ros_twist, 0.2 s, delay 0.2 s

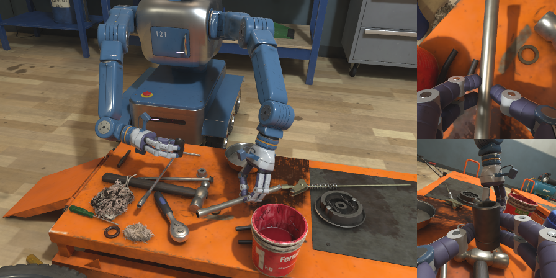R 649 168 309, 16 98 -7, 93 -13 34, 22, tips 0 -19 144, 12 20 146, -12 20 146. L 732 393 245, 36 -21 -91, -75 -65 -14, 9, tips 0 12 143, 12 -13 146, -12 -14 146. Camera 1471 439 885, -83 -18 -53, -22 98 1

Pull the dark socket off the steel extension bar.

right_twist: {linear: {x: 0.018, y: 0.001, z: 0.001}, angular: {x: 0.08, y: 0.51, z: -0.05}}
right_gripper: {position: 0.007}
right_thumb: {thumb_x: 0.000, thumb_y: 0.000, thumb_z: 0.000}
right_index: {index_x: 0.000, index_y: 0.000, index_z: 0.000}
right_middle: {middle_x: 0.000, middle_y: 0.000, middle_z: 0.000}
left_twist: {linear: {x: 0.011, y: -0.008, z: -0.089}, angular: {x: 0.00, y: 0.00, z: 0.00}}
left_gripper: {position: 0.000}
left_thumb: {thumb_x: 0.000, thumb_y: 0.000, thumb_z: 0.000}
left_index: {index_x: 0.000, index_y: 0.000, index_z: 0.000}
left_middle: {middle_x: 0.000, middle_y: 0.000, middle_z: 0.000}
